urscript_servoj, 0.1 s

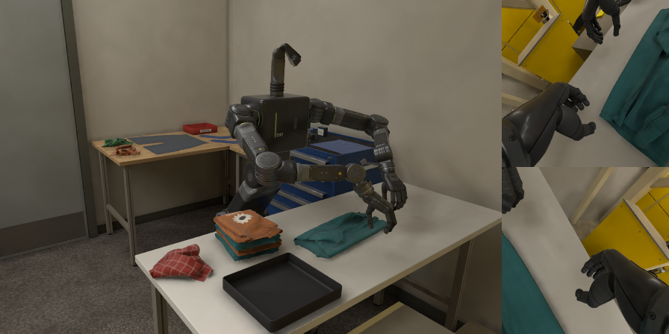R joints 65 15 -72 72 50 -56 23, 587 6 890, 0 0 -100, 84 54 0, 35, tips 14 22 124, 21 72 125, 4 72 126, -13 73 122, -28 74 109. L joints 67 58 -87 108 50 -47 39, 482 221 886, 0 0 -100, -92 39 0, 35, tips 15 -22 124, 21 -72 125, 4 -71 125, -13 -72 122, -28 -74 109. Torso joints 343. Base. Camera 1303 -1109 1482, -77 57 -29, 59 80 2
servoj([1.1315, 0.2696, -1.2631, 1.2498, 0.8650, -0.9844, 0.4011]) # right
rq_move(162) # right
set_thumb([0.014, 0.022, 0.124]) # right
set_index([0.021, 0.072, 0.125]) # right
set_middle([0.004, 0.072, 0.126]) # right
set_ring([-0.013, 0.073, 0.122]) # right
set_little([-0.028, 0.074, 0.109]) # right
servoj([1.1753, 1.0161, -1.5111, 1.8787, 0.8750, -0.8157, 0.6787]) # left
rq_move(162) # left
set_thumb([0.015, -0.022, 0.124]) # left
set_index([0.021, -0.072, 0.125]) # left
set_middle([0.004, -0.071, 0.125]) # left
set_ring([-0.013, -0.072, 0.122]) # left
set_little([-0.028, -0.074, 0.109]) # left
set_torso([0.343])
set_base([0.000, 0.000, 0.0000])

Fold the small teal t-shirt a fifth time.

servoj([1.1333, 0.2563, -1.2677, 1.2518, 0.9138, -0.9732, 0.3158]) # right
rq_move(159) # right
set_thumb([0.015, 0.022, 0.124]) # right
set_middle([0.004, 0.073, 0.126]) # right
set_little([-0.028, 0.075, 0.109]) # right
servoj([1.1828, 1.0545, -1.5288, 1.9060, 0.9456, -0.7654, 0.5541]) # left
rq_move(160) # left
set_middle([0.004, -0.072, 0.125]) # left
set_little([-0.027, -0.074, 0.109]) # left
set_base([0.000, 0.000, 0.0001])
